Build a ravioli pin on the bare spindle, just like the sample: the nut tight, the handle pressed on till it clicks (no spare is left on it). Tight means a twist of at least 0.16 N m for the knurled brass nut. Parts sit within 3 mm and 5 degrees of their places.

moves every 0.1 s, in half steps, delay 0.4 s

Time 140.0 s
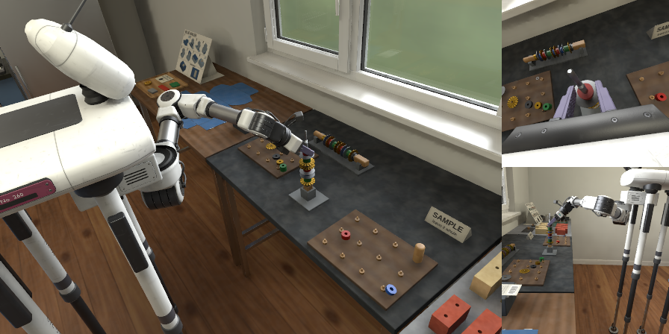C535 R534671502562571533547500412036e421627531

R436488500500498500500
R423500523500496500500
R432520556500494500500
R451538581500492500500e411532488
R468546595498490500500
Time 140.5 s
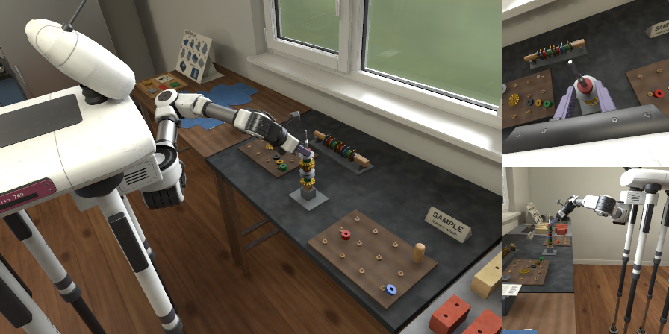C535 R530670500562571533547500412036e418627531

R477546601500490500500
R482544603500490500500
R484544603500490500500
R487544602500490500500e475530494
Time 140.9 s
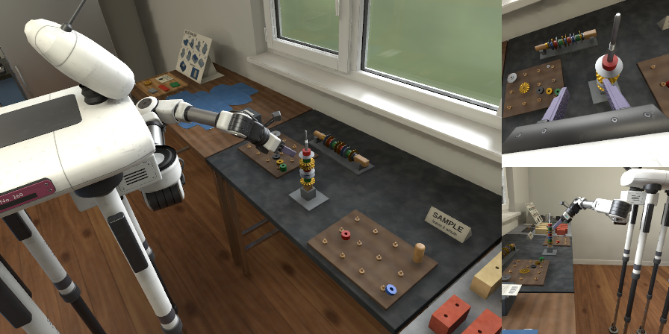C535 R516673511561571536550500414064e399631529

R487544602500492500500e485524494
R486544604500492500500e488524497
R486544604500490500500e496524499
R487546602500490500500
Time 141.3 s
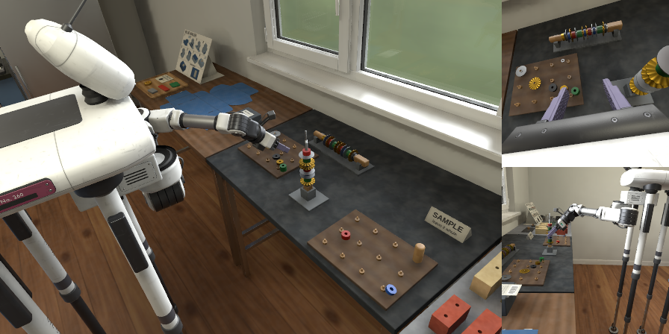C535 R512683532559571540556500417064e389640527

R487546602500492500500
R487542602500492500500
R487544602500490500500
R488546596502490500500
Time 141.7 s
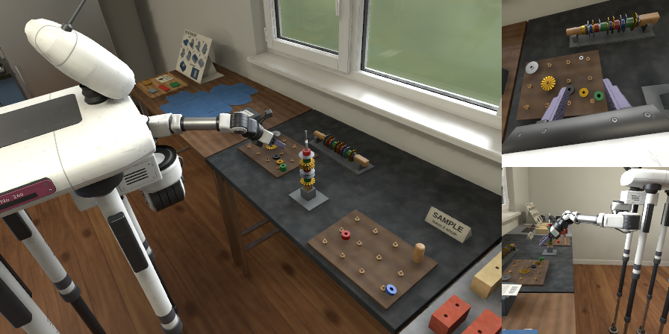C535 R510692554556571543562500421064e386645526

R488546588502492500500e519520506
R489536567
R492526545500496500500
R497514522
